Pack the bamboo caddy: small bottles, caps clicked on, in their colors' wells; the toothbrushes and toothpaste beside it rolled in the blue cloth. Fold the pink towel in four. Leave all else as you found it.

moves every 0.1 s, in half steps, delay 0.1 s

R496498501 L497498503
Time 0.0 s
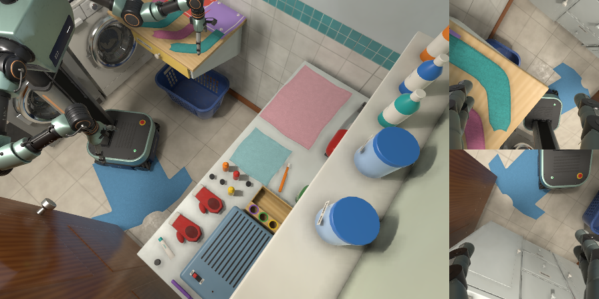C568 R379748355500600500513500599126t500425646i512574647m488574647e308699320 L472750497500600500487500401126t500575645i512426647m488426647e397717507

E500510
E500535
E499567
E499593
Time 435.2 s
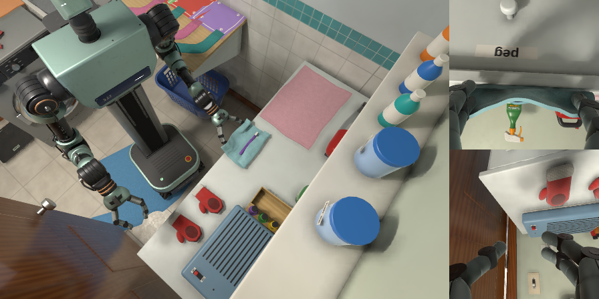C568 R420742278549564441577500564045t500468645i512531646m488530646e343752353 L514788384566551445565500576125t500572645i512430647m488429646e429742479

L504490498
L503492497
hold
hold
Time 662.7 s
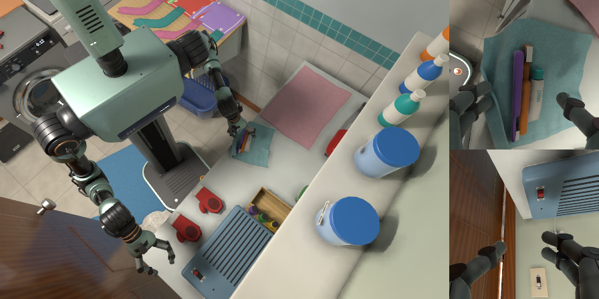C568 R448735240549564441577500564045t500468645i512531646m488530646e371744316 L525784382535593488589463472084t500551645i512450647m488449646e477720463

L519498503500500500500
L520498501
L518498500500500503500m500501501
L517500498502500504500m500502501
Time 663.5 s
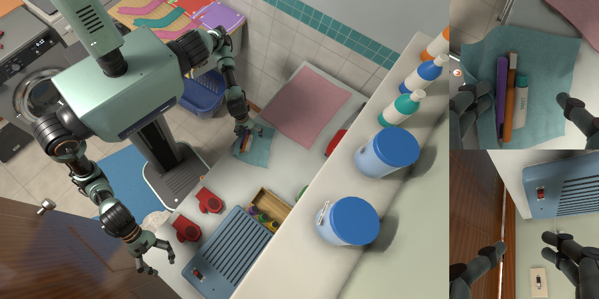C568 R448735240549564441577500564045t500468645i512531646m488530646e371744316 L532783382531594491590467472085t500551645i512449647m488449647e494716463

L506488499501500506500
L506488499502500507500m500499500
L507490498502500507500m500499500
L508492496502500507500
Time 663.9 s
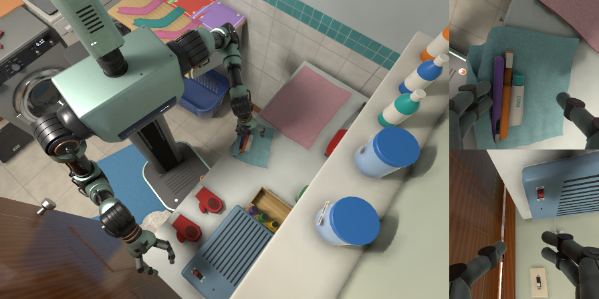C568 R448735240549564441577500564045t500468645i512531646m488530646e371744316 L534781382527596491592472471084t500551645i512449647m488450647e502712463

L511492496502500507500
L513492497502500507500
L514494496502500507500
L512496495502500507500
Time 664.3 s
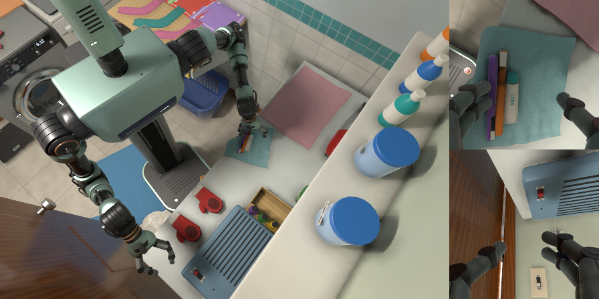C568 R448735240549564441577500564045t500468645i512531646m488530646e371744316 L536780381521597493593477471085t500551645i512449647m488450647e509709462

L512498495502500507500
L514500496502500507500
L514500496
L511500496502500504500
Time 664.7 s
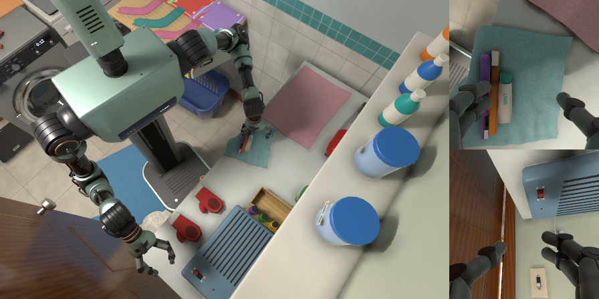C568 R449735240549564441577500564045t500468645i512531646m488530646e371744316 L539780380516599495594483471085t500551645i512449647m488450647e512710459

L507502498
L506502499500500503500
L503500500
hold
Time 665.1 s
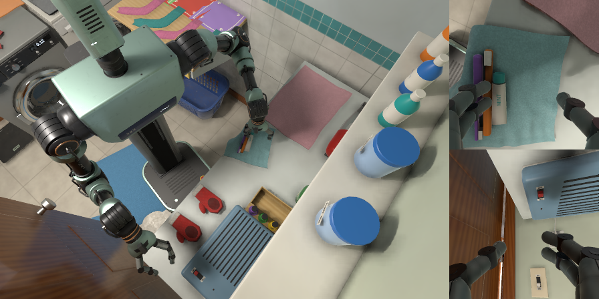C568 R449735240549564441577500564045t500468645i512531646m488530646e371744316 L542780379513599495595486471085t500551645i512449647m488450647e512712457

hold
hold
L487490497502500501500t500501500i500499500m500499500
L476482491502500504500t500503500i500498500m500498500
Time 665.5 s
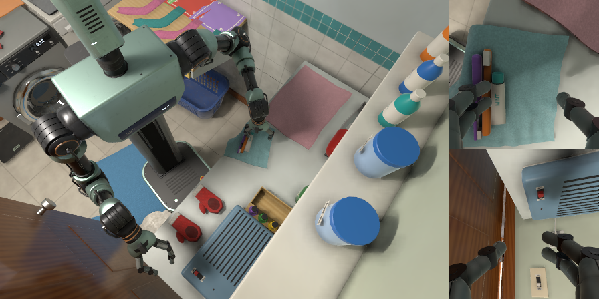C568 R449735240549564441577500564045t500468645i512531646m488530646e371744316 L542780379513599496595486471085t500551645i512449647m488450647e512712457

L470478486503502505500
L470480486503502505500t500504500i500497500m500496500
L473488485502500507500m500497500
L477498486502500507500t500503500i500497500m500496500
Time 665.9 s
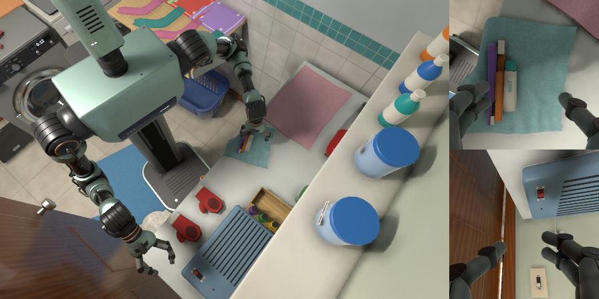C568 R449735240549564441577500564045t500468645i512531646m488530646e371744316 L536776376509600497595491470090t500555645i512447647m488447647e510717454

L482508487502500507500i500497500
L483512489t500503500i500497500m500497500
L486514491502500504500i500497500
L490518494503500505500m500498500
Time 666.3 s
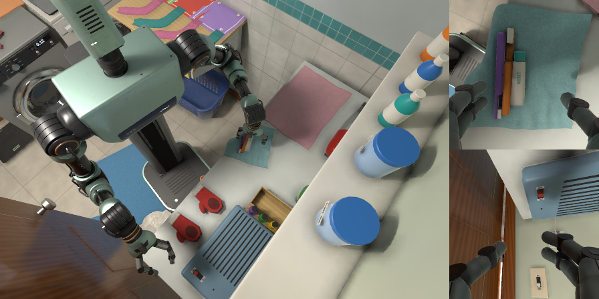C568 R449735240549564441577500564045t500468645i512531646m488530646e371744316 L532778373505600499595495469096t500557646i512444647m488444647e503726448

L494522498503500505500
L496526499
L499526502500500503500
L499522502
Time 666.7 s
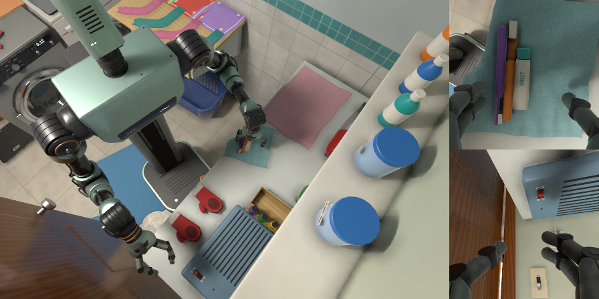C568 R449735240549564441577500564045t500468645i512531646m488530646e371744316 L531784372501600500595499469099t500558646i512443647m488443647e498731444

hold
L497502500
hold
hold
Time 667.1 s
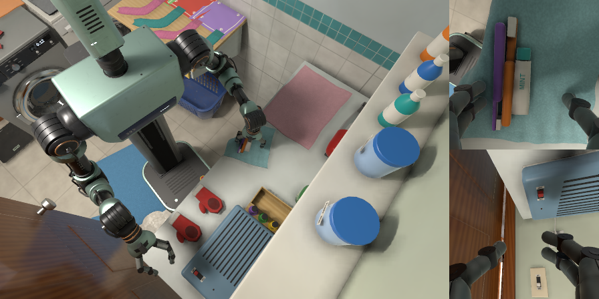C568 R448735240549564441577500564045t500468645i512531646m488530646e371744316 L531786372500600500595500469099t500558646i512443647m488443647e496732443

hold
L499502502
L499504502
L499504502
L499504502
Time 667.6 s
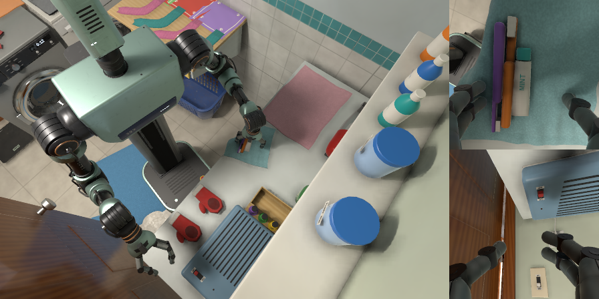C568 R448735240549564441577500564045t500468645i512531646m488530646e371744316 L532787372500600500595500469099t500558646i512443647m488443647e496732443

L499506502
L497506500
L497506500
L499504502
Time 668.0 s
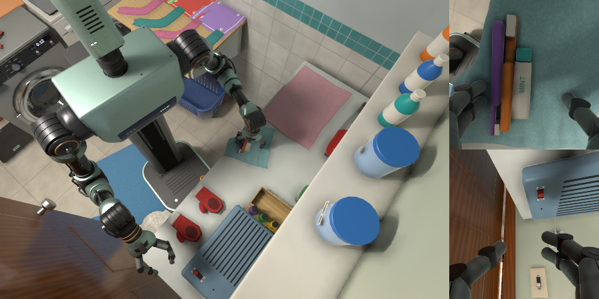C568 R448735240549564441577500564045t500468645i512531646m488530646e371744316 L531788372500600500595500469099t500559645i512443647m488443647e495733442

L499498502
hold
hold
hold
hold
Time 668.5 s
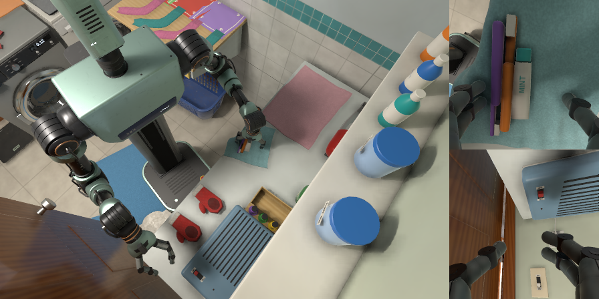C568 R448735240549564441577500564045t500468645i512531646m488530646e371744316 L532788372500600500595500469099t500559645i512442647m488442647e495733442

hold
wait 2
L497500500500502500500
L498500499500504500500t500501500
L497500497500508500500
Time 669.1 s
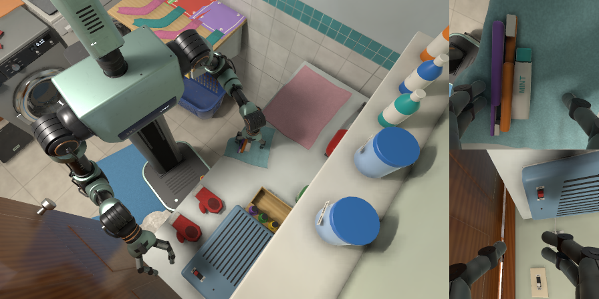C568 R448735240549564441577500564045t500468645i512531646m488530646e371744316 L531788372500600501595500469099t500559645i512442647m488442647e495733442

L497502497500510500500
L498502496498512499500m500499500
L498500496498512499500
L495500496500514500500
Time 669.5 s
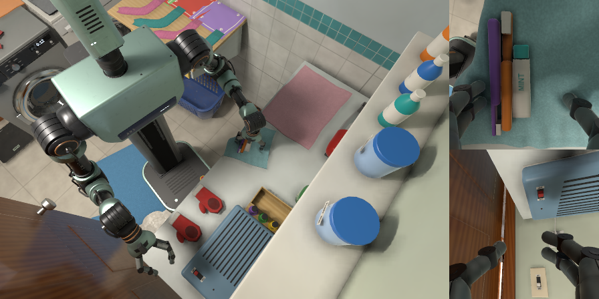C568 R448735240549564441577500564045t500468645i512531646m488530646e371744316 L531788371500600500593500462100t500560645i512442647m488442647e494734441

L495502496500514500500t500499500i500501500
L495502496500514500500
L497500497500514500500
L497502497500514497500
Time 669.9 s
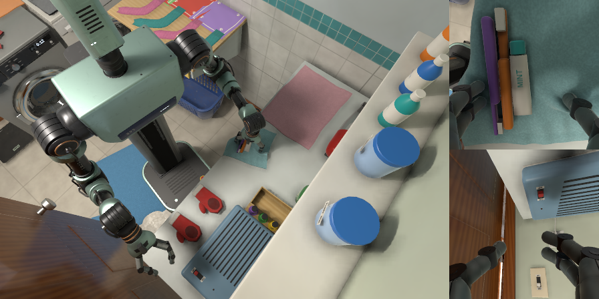C568 R448735240549564441577500564045t500468645i512531646m488530646e371744316 L531788370500600500589500454100t500559645i512441646m488442647e493735440

L495502496500514497500
L494500498500514500500i500502500
L495502496500514500500
L497502497500514500500
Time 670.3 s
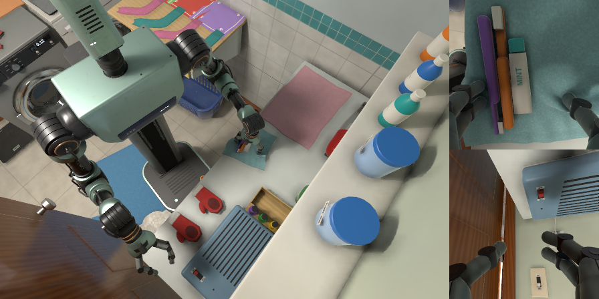C568 R448735240549564441577500564045t500468645i512531646m488530646e371744316 L530788369500600500583500445100t500559645i512441646m488442647e491736438

L496502499500512500500m500500499
L494502498500512500500m500501500
L494502498498512499500
L497502497498510499500
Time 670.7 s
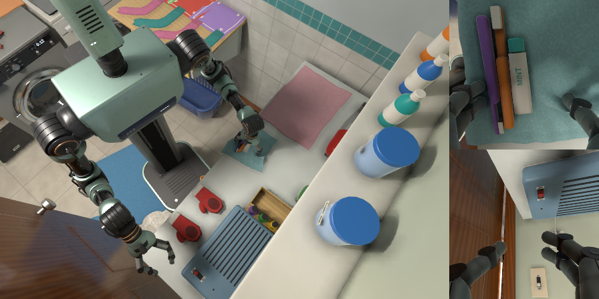C568 R448735240549564441577500564045t500468645i512531646m488530646e371744316 L529789368500600500578500437099t500559645i512442646m488442646e490737437

L497500500500508500500
Li500502501
hold
hold
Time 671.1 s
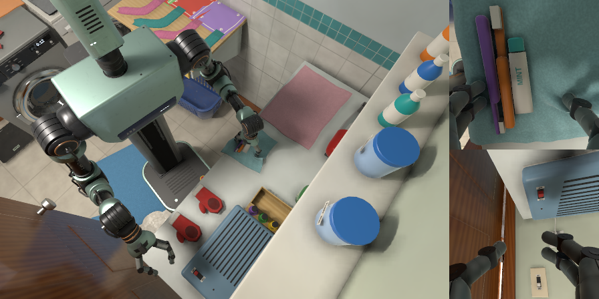C568 R448735240549564441577500564045t500468645i512531646m488530646e371744316 L529788368500600500574500433099t500559645i512442646m488443646e489738436

L499502502
L499498502t500500501
L499476504495500493500
L497456510489500488500t500501500i500500501m500498500
L492454522486498483500i500498500
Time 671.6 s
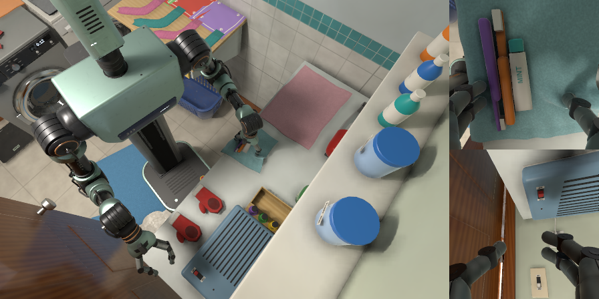C568 R449735240549564441577500564045t500468645i512531646m488530646e371744316 L529785368503600498574496433099t500559646i512443647m488443646e490737438

L483464533482496477500t500502499i500496499m500497500
L474478541479496475500t500502500i500497499
L466488544476496475500t500504500i500496500m500496500
L459498544476498475500i500496500
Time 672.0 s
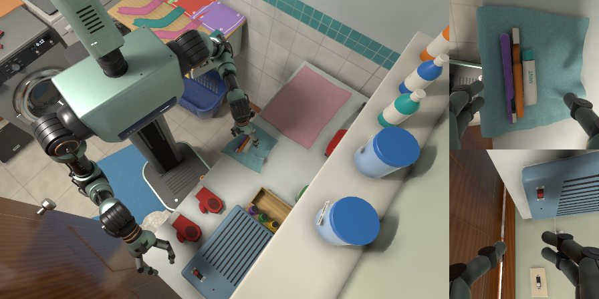C568 R448734240549564441577500564045t500468645i512531646m488530646e371744316 L525779375520597485574475437104t500561645i512440646m488440647e494722458

L457508539476500475500
L463518532478500474500t500504500i500496500m500496500
L471526525478500474500t500503500i500497500m500497500
L482536516479500475500t500504500i500496500m500496500
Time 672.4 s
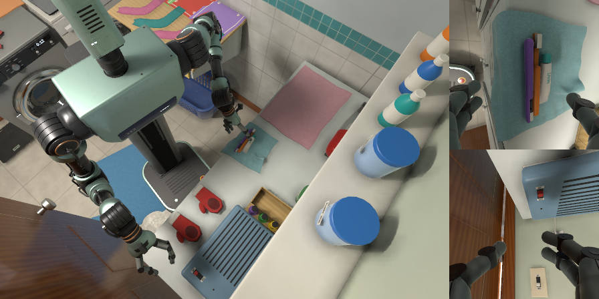C568 R449734240549564441577500564045t500468645i512531646m488530646e371744316 L518781382537588469567452444112t500565645i512436647m488436647e482706473

L490544509482500477500
L495540503486500483500t500502500i500498500m500498500
L497532500489500488500
L500518500
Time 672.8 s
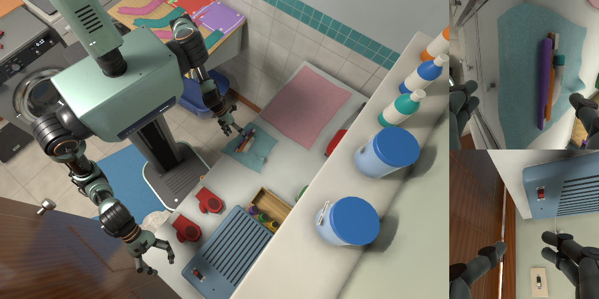C568 R448734240549564441577500564045t500468645i512531646m488530646e371744316 L516790384550577459559436451119t500569645i512432647m488433647e458707471

hold
hold
L500498500500500500500
L500500500t500501500m500499500
L500502500498500499500
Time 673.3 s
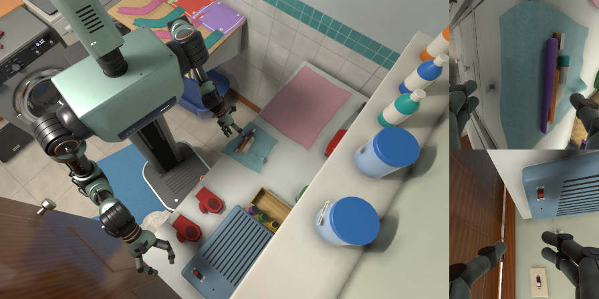C568 R448734240549564441577500564045t500468645i512531646m488530646e371744316 L516791384551575458558434452120t500569645i512432647m488432646e455708470

L500506500i500499500m500499500
L501508498498500496500
L501508498497500495500t500501500i500498500m500499500
L503508497497500495500i500499500
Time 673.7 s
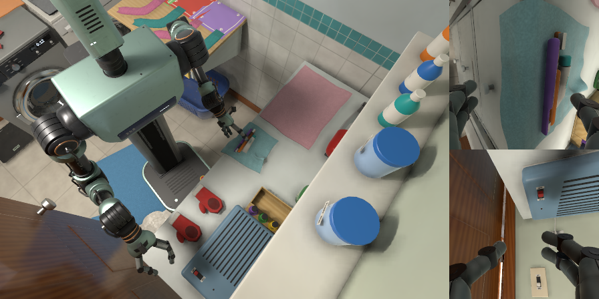C568 R448734240549564441577500564045t500468645i512531646m488530646e371744316 L517792384552574457557433452122t500570645i512431646m488431646e453709469

L505508494495500496500t500502500i500499500m500498500
L508508494495500496500t500501500m500499500
L509504492497500495500t500501500i500499500m500499500
L510502491497500495500
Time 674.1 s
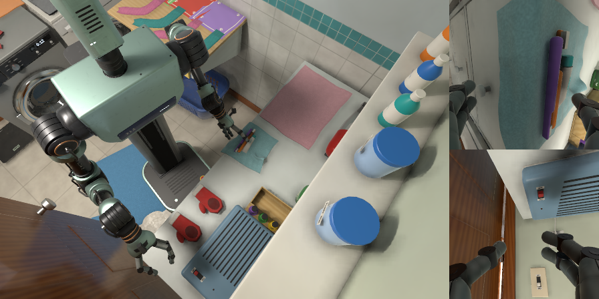C568 R448734240549564441577500564045t500468645i512531646m488530646e371744316 L518794383554571455555429455125t500572645i512430646m488429646e452711467

L513500490495500496500i500499500
L516500487495500496500
L520500485497500495500
L520500485497500495500
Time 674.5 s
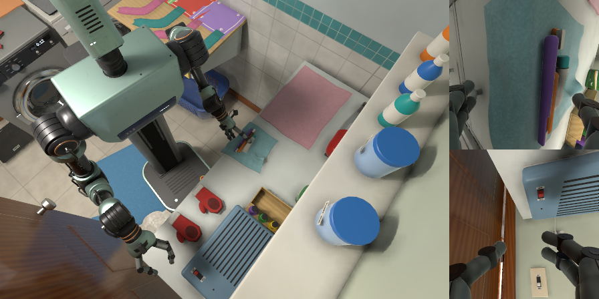C568 R448734240549564441577500564045t500468645i512531646m488530646e371744316 L521795380557568453552426457126t500572645i512428646m488429646e453713465

L518498484t500501500m500499500
L513496487497500497500
L509494492
L507486495
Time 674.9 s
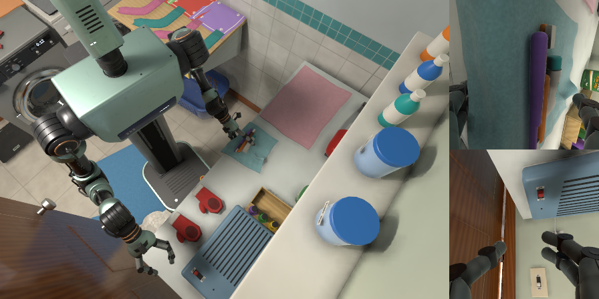C568 R448735240549564441577500564045t500468645i512531646m488530646e371744316 L525794377559565452550424458126t500573645i512428646m488428646e454716463

L503478497
L497478503
L492480506
L487480510
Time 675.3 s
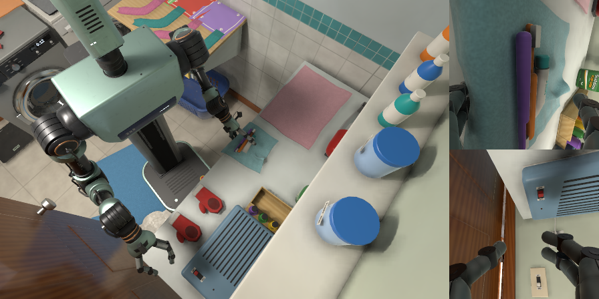C568 R448735240549564441577500564045t500468645i512531646m488530646e371744316 L525791376559565451550424459126t500573645i512428646m488428646e456715465

L485480511498500499500
L489478509
L492478506
L495478503
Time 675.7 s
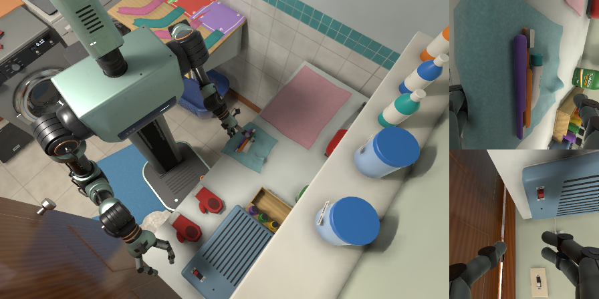C568 R448734240549564441577500564045t500468645i512531646m488530646e371744316 L523787378559564451549423459126t500573645i512428646m488428646e456711468

L496476502
L499474502
L499476502
L501476498502500501500
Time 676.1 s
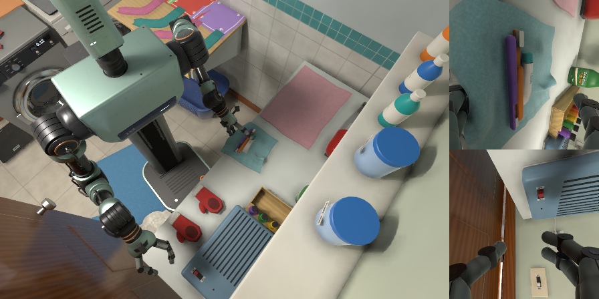C568 R448735240549564441577500564045t500468645i512531646m488530646e371744316 L522782379559564451549423459126t500573645i512428646m488428646e458707471

L503474497
L507478495502500501500
L509482492
L513488490502500501500
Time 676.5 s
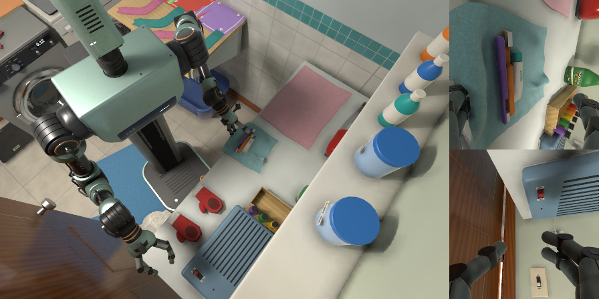C568 R448734240549564441577500564045t500468645i512531646m488530646e371744316 L523777378558565451550424458126t500573645i512428646m488428646e463705473

L516490487503500503500
L518494484
L518498484502500501500
L516498487502500501500
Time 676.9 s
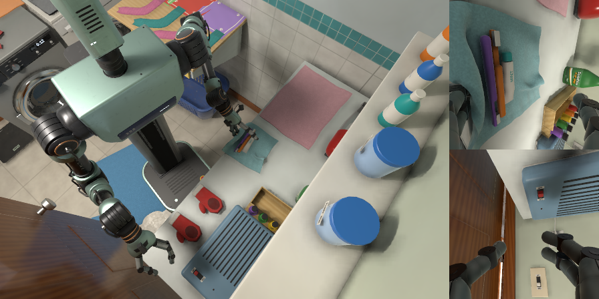C568 R448734240549564441577500564045t500468645i512531646m488530646e371744316 L526775375557567452551426457126t500573645i512428646m488428646e469707473

L512498489
L510498491502500501500
L508500494
hold
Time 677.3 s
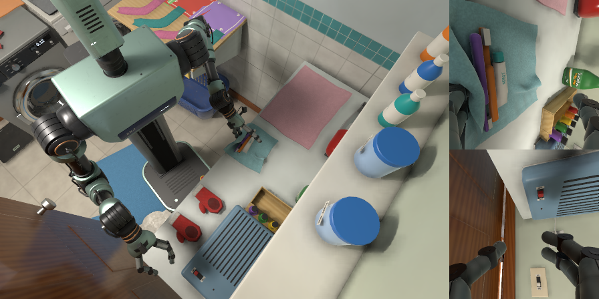C568 R448735240549564441577500564045t500468645i512531646m488530646e371744316 L530775373557568453552427456126t500573645i512428646m488428646e473710471

hold
hold
hold
L501498498
L504498498
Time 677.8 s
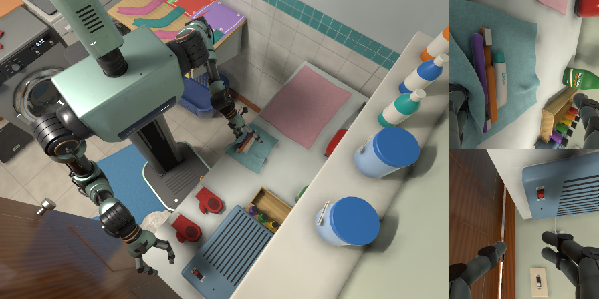C568 R448734240549564441577500564045t500468645i512531646m488530646e371744316 L530775372556568453552427456126t500573645i512428646m488428646e473710471

L504496498502500501500
L506494499502498504500
L507488498
L506484499502500501500
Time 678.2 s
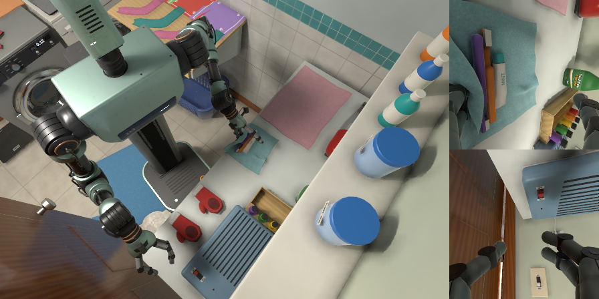C568 R448735240549564441577500564045t500468645i512531646m488530646e371744316 L531775372556569454554428456126t500573645i512428646m488428646e476710471

L506482502502500501500
L507482501502500501500
L511484499503500503500
L514490496505500504500
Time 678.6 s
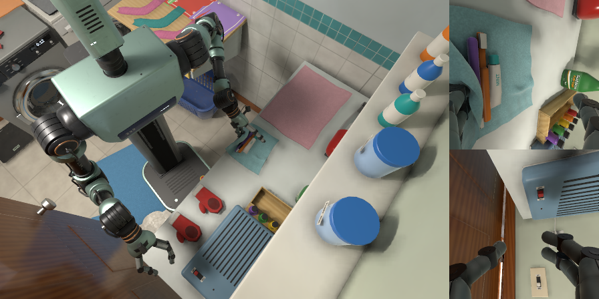C568 R448734240549564441577500564045t500468645i512531646m488530646e371744316 L533771372555571455555429455126t500573645i512428646m488428646e486706473

L518494491503500505500
L520496488503500505500
L519496490505500504500
L516498490505500504500
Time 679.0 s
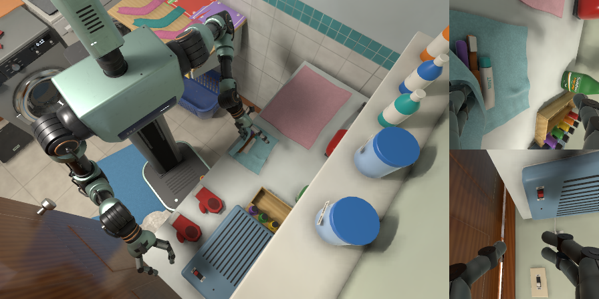C568 R448735240549564441577500564045t500468645i512531646m488530646e371744316 L537770370552574457557433453126t500573645i512428646m488428646e497704471

L516500490503500505500
L515502489503500505500
L515502489505500504500
L515502489505500504500
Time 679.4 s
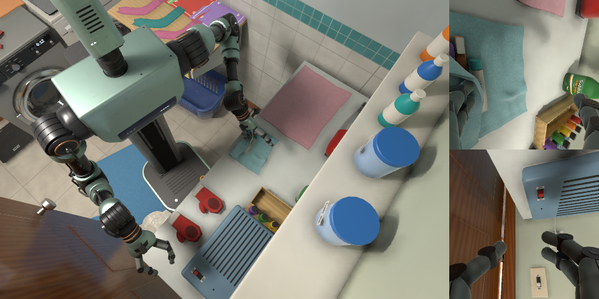C568 R448735240549564441577500564045t500468645i512531646m488530646e371744316 L540770368549577459559436451126t500573645i512428646m488428646e502705468

L516502487503500505500
L516502487503500505500
L513502487505500504500
L512502489505500504500
